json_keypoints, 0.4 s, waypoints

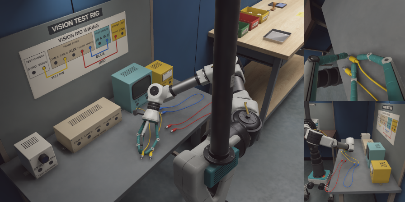R 434 -51 15, -34 63 -69, 33 -61 -72, 24, tips 0 -27 199, 13 6 199, -13 6 199. Base. Camera -301 505 1010, 61 -51 -60, -66 -75 -2
{"arm": {"points": [475.3, -126.8, 97.7, 427.0, -37.1, 30.6, 441.6, -64.2, -1.5], "thumb": [0.0, -26.7, 199.3], "index": [12.9, 6.5, 198.9], "middle": [-13.4, 6.3, 199.0]}, "base": [0.0, 0.0, 0.000]}

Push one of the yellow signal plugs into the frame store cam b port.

{"arm": {"points": [475.4, -127.1, 95.3, 428.2, -39.7, 25.4, 440.5, -62.5, -1.5], "index": [-9.9, 0.2, 191.2], "middle": [9.4, 1.2, 191.2]}, "base": [0.0, -0.1, 0.000]}
